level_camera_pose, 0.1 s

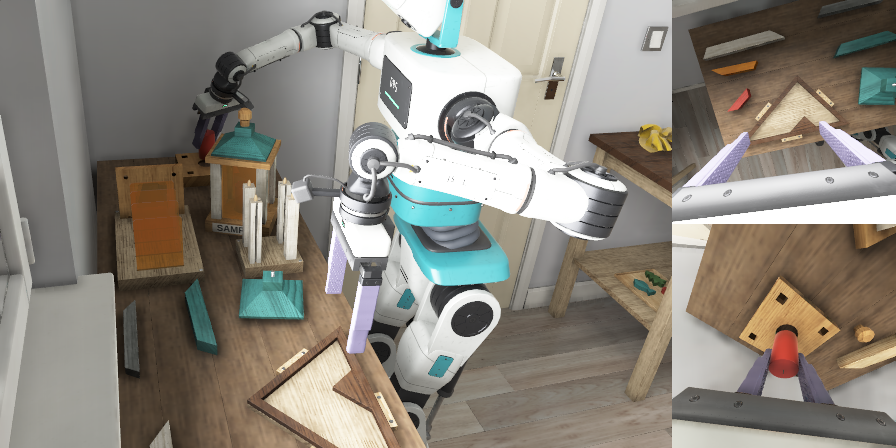R -312 718 1679, -32 91 27, -64 0 -77, 45. L 58 581 757, -6 100 -1, -22 0 97, 128. Base. Camera 816, 4 49 87, 100 -8 0
R422679670468591527436500423045 L514645439494600499478500597128 B500500500

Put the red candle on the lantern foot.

R422681670468591527436500424035
